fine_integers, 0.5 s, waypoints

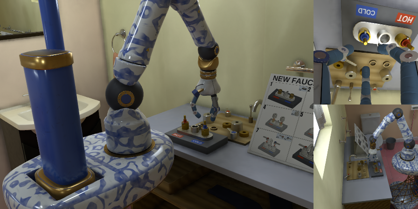R 432 -16 119, 4 6 -100, 35 93 7, 52, tips 0 -34 146, 29 17 147, -29 17 146. Base. Camera -497 -747 539, 64 70 -30, 72 -69 -7
43212,-1592,11872,5637,30596,1098,5175,0,-3376,14638,2935,1671,14678,-2940,1725,14615,0,0,0

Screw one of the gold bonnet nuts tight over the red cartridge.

55823,399,9303,-6821,30557,165,5175,0,-3418,14685,2942,1680,14685,-3015,1784,14607,-4,6,1
